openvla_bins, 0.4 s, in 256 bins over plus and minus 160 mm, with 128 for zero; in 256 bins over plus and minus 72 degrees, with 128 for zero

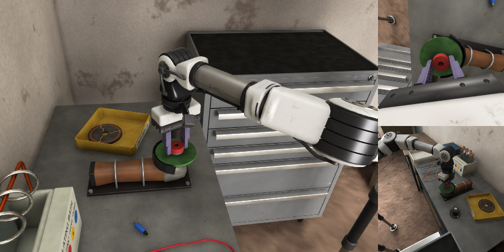R -33 51 811, -3 81 58, -84 30 -46, 39. Base. Camera 625, 4 -81 -58

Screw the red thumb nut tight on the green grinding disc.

128 128 128 125 188 171 79 128 128 128
